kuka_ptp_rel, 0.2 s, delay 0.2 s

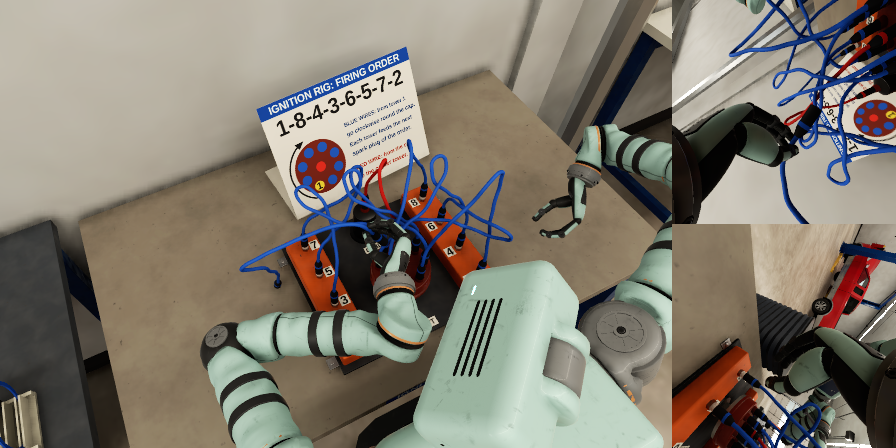R joints 85 92 -113 77 -64 123 -76, 362 -423 158, 21 81 -54, -98 14 -16, 23, tips 13 22 105, 20 57 105, 5 57 105. L joints 73 24 -63 138 33 -126 45, 417 -31 324, 95 24 -22, -29 93 -23, 3, tips 14 -33 104, 20 -50 105, 6 -47 104. Torso joints 261. Base. Camera 3 212 1052, 52 -22 -83, -43 -90 -3

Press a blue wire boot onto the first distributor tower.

R: PTP_REL {A1 -0.13, A2 -0.13, A3 -0.02, A4 -0.05, A5 0.11, A6 -0.15, A7 0.03}
L: PTP_REL {A1 2.47, A2 -1.46, A3 -7.94, A4 -2.96, A5 -4.83, A6 5.08, A7 -1.54}
L: GRIP(0.0)
SET_torso({t1 0.9})
